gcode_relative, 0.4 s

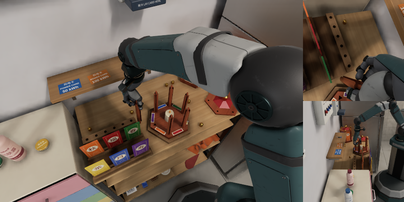R 437 -300 195, -52 24 -82, 74 -35 -57, 5, tips 18 51 119, 24 73 96, 5 69 102. Base. Camera 317 54 730, 13 -58 -80, -98 -20 -1

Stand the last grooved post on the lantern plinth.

G91 G1 X-53.1 Y-16.4 Z-19.4 A-0.5 B-0.4 C1.8 S0.0
